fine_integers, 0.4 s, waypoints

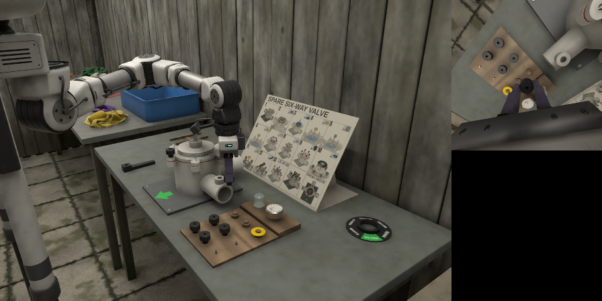R 596 -245 906, 0 0 -100, 61 79 0, 26. Base. Camera 50 -892 1310, 60 72 -37, 76 -65 -3
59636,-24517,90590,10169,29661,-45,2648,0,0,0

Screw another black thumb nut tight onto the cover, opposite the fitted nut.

65110,-16423,95169,-1085,31384,-3,1575,4,3,-1
